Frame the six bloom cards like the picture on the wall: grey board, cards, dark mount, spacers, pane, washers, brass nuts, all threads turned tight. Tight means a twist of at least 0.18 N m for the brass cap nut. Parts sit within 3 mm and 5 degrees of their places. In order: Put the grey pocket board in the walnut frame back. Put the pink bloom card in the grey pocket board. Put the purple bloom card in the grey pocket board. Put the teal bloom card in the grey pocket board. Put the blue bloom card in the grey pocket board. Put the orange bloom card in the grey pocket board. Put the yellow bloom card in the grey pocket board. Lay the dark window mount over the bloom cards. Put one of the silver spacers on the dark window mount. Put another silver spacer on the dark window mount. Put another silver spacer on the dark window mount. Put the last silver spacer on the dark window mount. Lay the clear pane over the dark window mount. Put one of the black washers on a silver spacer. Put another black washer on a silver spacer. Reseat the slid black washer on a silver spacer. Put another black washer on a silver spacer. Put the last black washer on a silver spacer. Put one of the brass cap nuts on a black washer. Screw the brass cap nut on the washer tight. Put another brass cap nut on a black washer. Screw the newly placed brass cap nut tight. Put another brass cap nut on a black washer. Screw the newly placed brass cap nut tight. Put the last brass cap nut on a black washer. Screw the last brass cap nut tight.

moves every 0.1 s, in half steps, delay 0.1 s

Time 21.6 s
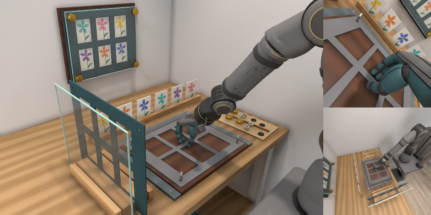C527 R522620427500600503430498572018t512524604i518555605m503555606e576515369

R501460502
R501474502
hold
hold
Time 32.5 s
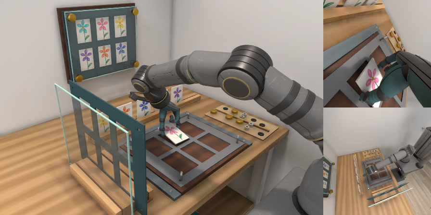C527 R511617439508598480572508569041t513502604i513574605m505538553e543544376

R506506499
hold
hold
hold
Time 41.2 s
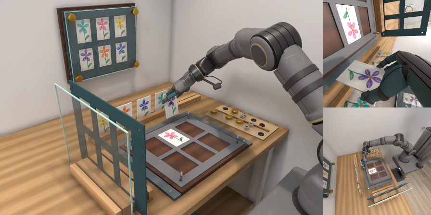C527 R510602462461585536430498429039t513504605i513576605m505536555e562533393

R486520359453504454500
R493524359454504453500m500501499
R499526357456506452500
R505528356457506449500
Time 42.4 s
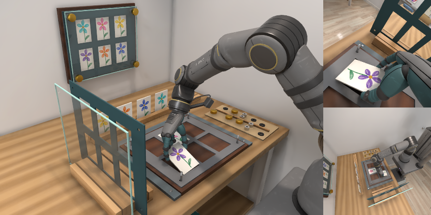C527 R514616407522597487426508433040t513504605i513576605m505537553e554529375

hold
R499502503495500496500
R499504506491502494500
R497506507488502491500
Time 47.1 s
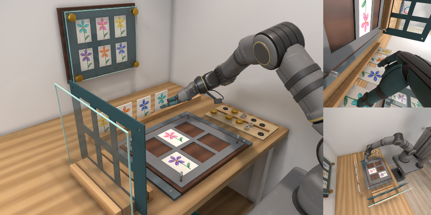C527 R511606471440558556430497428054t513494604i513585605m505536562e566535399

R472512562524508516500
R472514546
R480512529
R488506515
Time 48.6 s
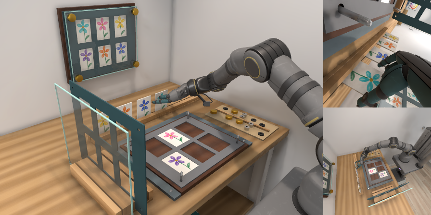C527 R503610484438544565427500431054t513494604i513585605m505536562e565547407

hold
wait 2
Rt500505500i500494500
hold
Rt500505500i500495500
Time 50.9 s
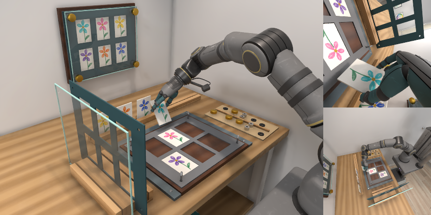C527 R501604452463591517434487426040t513502604i513574605m505537554e560539397

R477522409455500450500
R476526411457502449500
R475528414457502449500
R476530419461500451500
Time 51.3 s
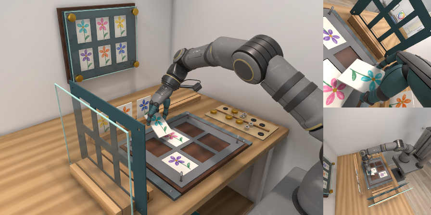C527 R498609435494599491430489430041t512502604i513574605m505538553e553544394

R480538437469500461500
R488542458479500473500
R494532478
hold
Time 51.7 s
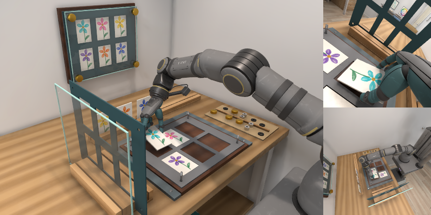C527 R496615426512597477428492431041t512502604i513574605m505538553e549551394

hold
hold
hold
R500506500495500496500
R500510500493500493500
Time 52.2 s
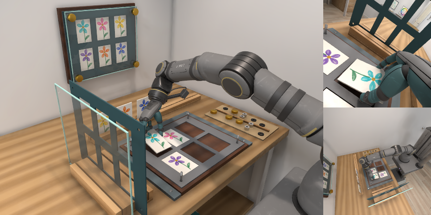C527 R495615425512596476428492431041t512502604i513574605m505538553e548552394

R500514500
R502512499495502496500
R504508500
R506506499
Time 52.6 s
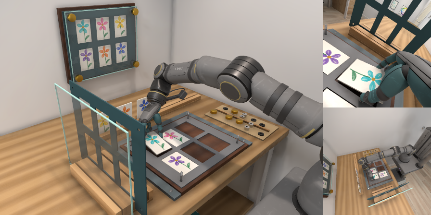C527 R495617425515595473427492432041t512502604i513574605m505538553e548555396

R506504499500500500500
R504502500
hold
R503500501
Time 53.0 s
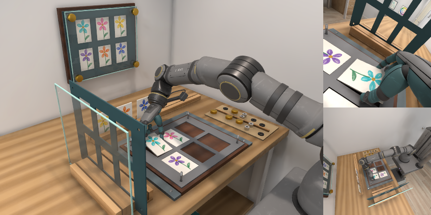C527 R496618425515595473427492432041t512502604i513574605m505538553e548554396

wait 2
Rt501509500i500492500
Rt500503500i500497500
Rt500499500i500501500
Rt500499500i500501500
Rt500498500i500502500
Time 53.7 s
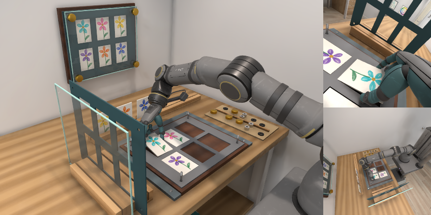C527 R496618425516595473427492432043t512501604i512575605m505538553e548554396

Rt500498500i500502500
Rt500495500i500506500m500500501
Rt500497500m500499505
Rm500499506
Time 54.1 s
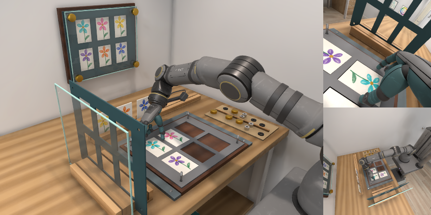C527 R496618425516595473427492432047t512498604i512578605m505538553e548554396

Rm500499506
R501484502501498502500t500498500i500503500m500500505
R503458505502498503500
R504444514510498513500
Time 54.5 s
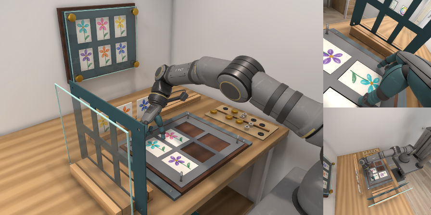C527 R496617425515595473427492432052t512495604i512584605m505536561e548553395

R505452527520496525500
R507470538529496536500
R508484547535496545500
R508490551538496547500
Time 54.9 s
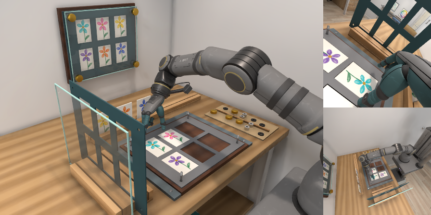C527 R496611429502599484430490429054t512494604i512585605m505536562e551545393

R509490556540498546500
R506490555542500545500
R506490555543504544500
R504492552544504541500
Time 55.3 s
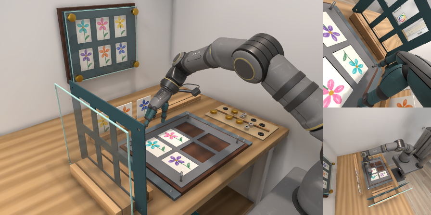C527 R496609439476597505434488426054t512494604i512585605m505536562e555539392

R504492552543506539500
R503492550542508538500
R503492547541508536500
R501494544542508533500e513484494
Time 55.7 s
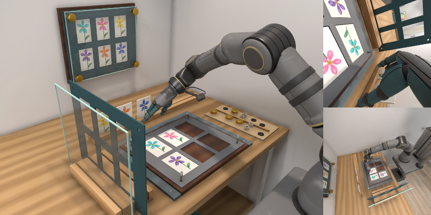C527 R496607448456585528434490426054t512494604i512585605m505536562e559534391

R499494540539510530500
R498494539538510528500
R499494536537510526500
R499496536537510526500
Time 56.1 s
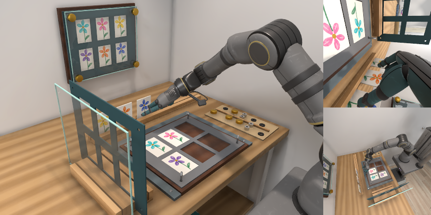C527 R495606455444568548431495428054t512494604i512585605m505536562e561532391

R498496534536510525500
R492502536533508522500
R483510541525508518500
R476516541516504511500
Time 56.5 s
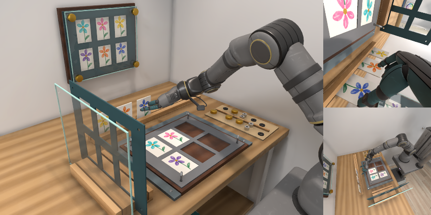C527 R494605461439549562428499430054t512494604i512585605m505536562e561534393

R474518535
R482514525
R490508514
hold
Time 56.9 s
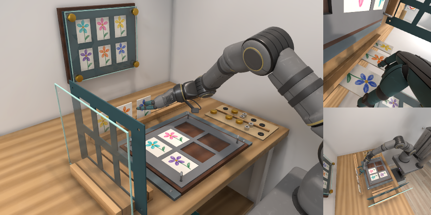C527 R490608467438544565427500431054t512494604i512585605m505536562e559539396

hold
hold
R494502506
R488508512
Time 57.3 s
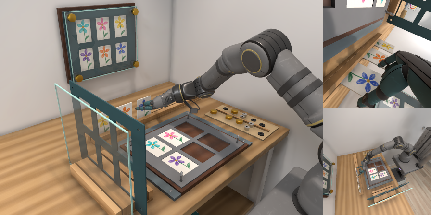C527 R490608467438544565427500431054t512494604i512585605m505536562e559539396

R484512517
R483512518
R487508513
hold
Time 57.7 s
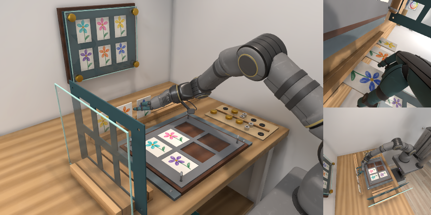C527 R487610469438544565427500431054t512494604i512585605m505536562e558542398

hold
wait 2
Rt500506500i500496500
hold
Rt500506500i500496500
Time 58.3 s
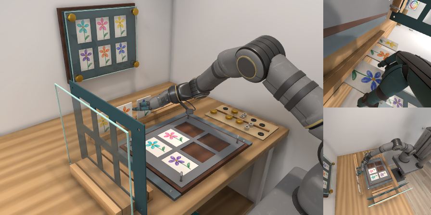C527 R487610470438544565427500431052t512496604i512584605m505536562e557543398

Rt500505500i500496500
Rt500506500i500495500
R501496502t500506500
R501476502t500501500i501500500
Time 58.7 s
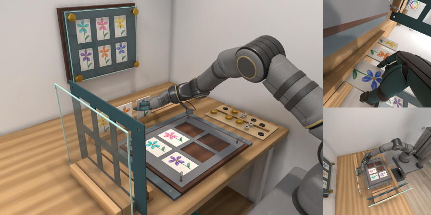C527 R487610470438544565427500431041t512503604i512577605m505536562e557543398

R504456500499500498500t500505501i500496501
R517450489492500495500t501509500i501491501m500500498
R533456477484498489500t501511500i500488501m500500497
R557472463471496480500
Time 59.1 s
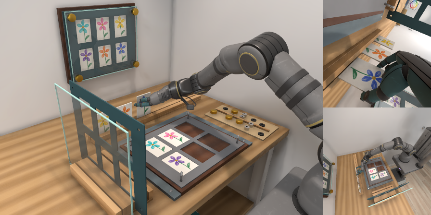C527 R488604469439546564427499431039t513505605i513577606m505537561e559538396

R574484449462494472500m500500497
R586494442454492467500
R592500439449492463500t500510500m500500497
R592502439448492462500
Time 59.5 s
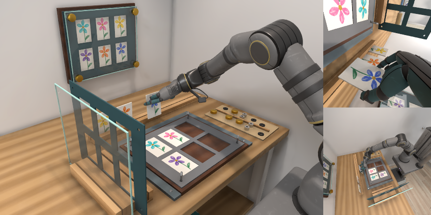C527 R500602461445566551429496429039t513505605i512577606m505537558e563531392

R592504439447492460500
R588506441449494459500m500500498
R585508443449494459500
R582512447449496456500
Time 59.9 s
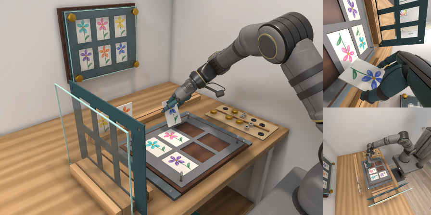C527 R515604450461588527431491429039t513505605i512577606m505537555e565529390

R581514448451496455500m500501498
R580520451453496454500
R579522453453496454500
R579528456454498453500
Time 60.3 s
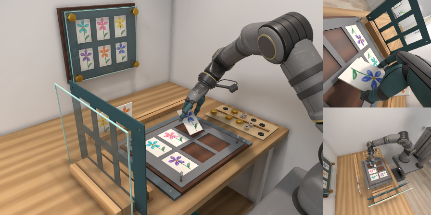C527 R527606442480598505430489430039t513505605i512577606m505537553e565530391

R575532461457498454500
R558540469467498462500
R541544479477498474500
R521534489489500486500
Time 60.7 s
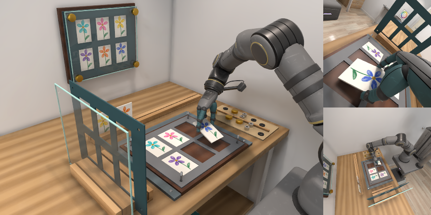C527 R539611435505598481428491431040t513505605i512577606m505538553e562534394

hold
hold
hold
hold
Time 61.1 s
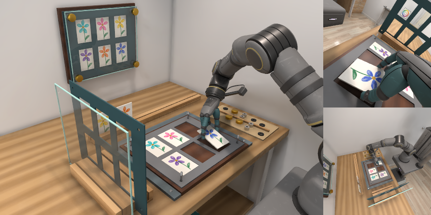C527 R542615433511597477427492432040t513505605i512577606m505538553e561536396

R502506503496498498500
R505512504492498495500
R505514504492498495500
R506512501
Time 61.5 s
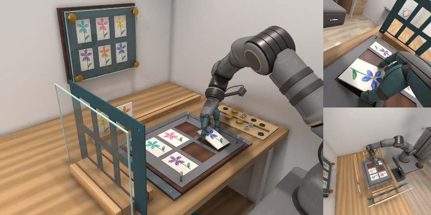C527 R543617433513596475428492431040t513505605i512577606m505538553e561538397

R504508500
R506504499
R506504499
hold
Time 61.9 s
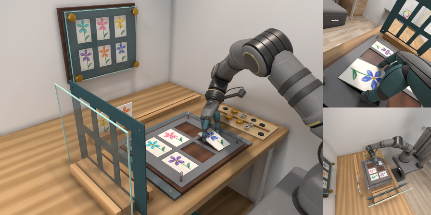C527 R544618433514595473428491431040t513505605i512577606m505538553e561539398

R503502501
hold
hold
hold
